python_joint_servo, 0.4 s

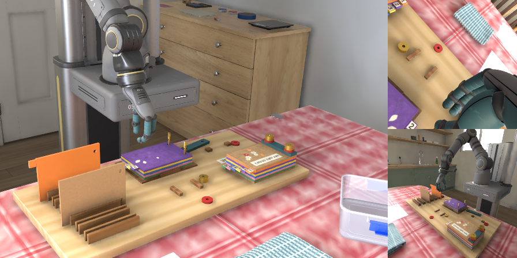R joints 97 34 74 131 -50 30 9, 368 -132 150, -31 -1 -95, 95 4 -31, 17, tips 13 25 104, 18 54 105, 4 54 105. Torso joints 564. Base. Camera 1249 -648 600, -73 56 -39, 59 81 4
arm.servo_j([1.696, 0.601, 1.297, 2.279, -0.864, 0.528, 0.153])
arm.gripper.move(0.017)
arm.move_thumb(0.013, 0.025, 0.104)
arm.move_index(0.018, 0.054, 0.105)
arm.move_middle(0.004, 0.054, 0.105)
torso.move(0.564)
base.move(0.000, 0.000, 0.000)

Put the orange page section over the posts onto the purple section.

arm.servo_j([2.250, 0.915, 1.477, 2.236, -0.857, 0.553, -0.349])
arm.move_thumb(0.013, 0.024, 0.104)
